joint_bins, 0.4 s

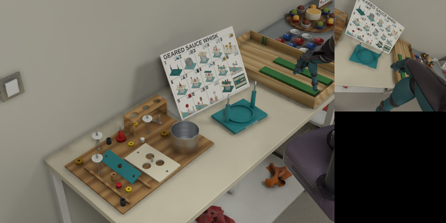R joints 4 22 -26 126 -87 -24 69, 454 -130 325, 0 0 -100, 100 0 0, 96, tips 15 -12 123, 21 106 124, 4 106 125, -13 107 122, -28 104 102. Torso joints 899. Base. Camera -641 809 1248, 74 -27 -62, -35 -93 -1

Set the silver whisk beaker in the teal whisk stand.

128 128 128 128 128 128 128 255 128 128 128 128 128 128 128 128 128 128 128 128 128 128 128 128 153 167 162
